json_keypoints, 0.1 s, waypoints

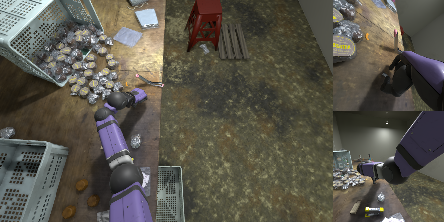R 598 167 10, -7 -4 -100, 91 -40 -4, 6, tips 17 30 102, 18 66 103, 6 35 85, -8 31 77, -18 32 69. Base. Camera 256 2 752, 36 1 -93, 3 -100 0
{"arm": {"points": [606.2, 172.2, 129.2, 586.5, 172.3, 10.2, 609.8, 161.9, 9.0], "thumb": [17.4, 30.1, 102.5], "index": [18.0, 65.8, 103.4], "middle": [6.2, 35.5, 85.1], "ring": [-8.5, 31.0, 76.9], "little": [-18.1, 32.2, 69.1]}, "base": [0.0, 0.0, 0.000]}

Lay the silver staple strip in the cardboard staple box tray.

{"arm": {"points": [606.2, 172.0, 114.3, 586.6, 172.4, -4.8, 610.2, 161.9, -5.9], "thumb": [17.9, 31.0, 103.2], "index": [18.1, 63.9, 103.4], "middle": [6.1, 35.6, 85.2], "ring": [-8.6, 31.0, 77.1], "little": [-18.0, 32.1, 70.6]}, "base": [0.0, 0.4, 0.000]}
